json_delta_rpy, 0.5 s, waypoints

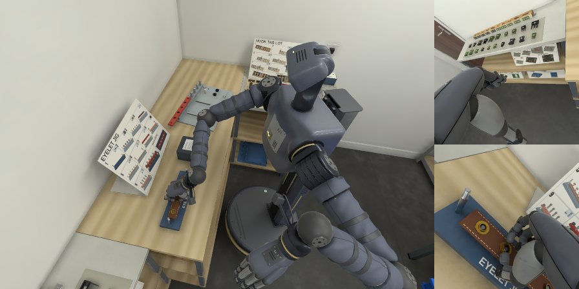R 557 69 33, 0 0 -100, 99 -16 0, 9, tips 17 29 107, 18 63 108, 6 43 68, -10 41 61, -22 40 55. L 327 442 316, 0 0 -100, -97 -26 0, 96, tips 15 12 123, 21 -106 124, 4 -106 125, -13 -107 122, -28 -104 102. Base. Camera 475 560 990, -13 -64 -76, -98 17 2

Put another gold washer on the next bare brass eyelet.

{"right": {"position": {"x": -0.2, "y": 0.1, "z": 0.1}, "rotation": {"roll": 0.0, "pitch": 0.0, "yaw": -0.1}, "grip": 0.14, "thumb": {"thumb_x": 0.0, "thumb_y": -3.3, "thumb_z": 1.3}, "index": {"index_x": 0.0, "index_y": 2.0, "index_z": 0.1}, "middle": {"middle_x": 0.0, "middle_y": 0.0, "middle_z": 0.4}, "ring": {"ring_x": 0.8, "ring_y": -0.8, "ring_z": 0.9}, "little": {"little_x": 0.3, "little_y": 0.0, "little_z": -0.2}}, "left": {"position": {"x": 0.1, "y": -0.8, "z": 0.1}}, "base": {"forward": 0.0, "left": -0.1, "turn_left": 0.0}}
